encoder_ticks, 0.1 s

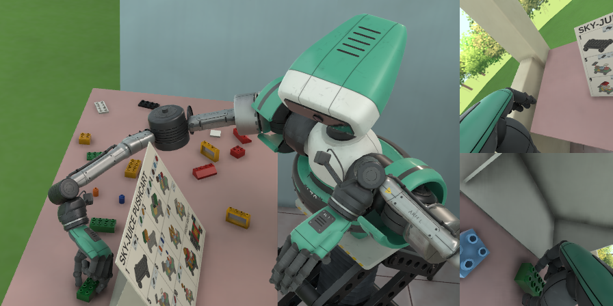R joints 88 36 -77 56 121 -77 -125, 647 -160 19, 37 28 -88, -60 80 0, 22, tips 15 20 124, 16 71 125, 6 44 75, -10 40 66, -21 39 60. L joints 119 81 -59 130 92 -98 48, 416 269 322, 0 0 -100, -100 0 0, 96, tips 15 12 123, 21 -106 124, 4 -106 125, -12 -107 122, -28 -104 102. Torso joints 140. Base. Camera 1135 985 1251, -49 -66 -57, -83 55 8
3052,2455,1177,2683,3430,1177,624,22,15,20,124,16,71,125,6,44,75,-10,40,66,-21,39,60,3403,2974,1375,3530,3100,932,2596,96,15,12,123,21,-106,124,4,-106,125,-12,-107,122,-28,-104,102,140,0,0,2048

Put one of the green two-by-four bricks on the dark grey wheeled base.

3052,2455,1177,2683,3430,1177,625,16,15,24,124,15,67,125,6,43,74,-10,40,66,-21,39,60,3403,2974,1375,3530,3100,932,2596,96,15,12,123,21,-106,124,4,-106,125,-12,-107,122,-28,-104,102,140,0,0,2048
